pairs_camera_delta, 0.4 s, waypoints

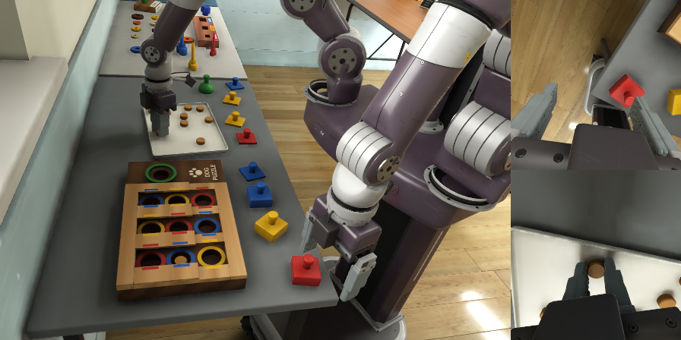R -262 -113 1064, -11 80 59, -66 -50 55, 23. L 117 155 621, -12 79 60, -50 -57 65, 94. Base. Camera 603, 12 -79 -60

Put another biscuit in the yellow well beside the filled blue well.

R: position x=+4 y=-7 z=-13 rotation rx=+0.3 ry=+0.0 rz=-0.4 grip=-3 | L: position x=+0 y=+0 z=+0 rotation rx=+0.0 ry=+0.0 rz=+0.1 | base forward=+1 left=+0 turn_left=+0.0
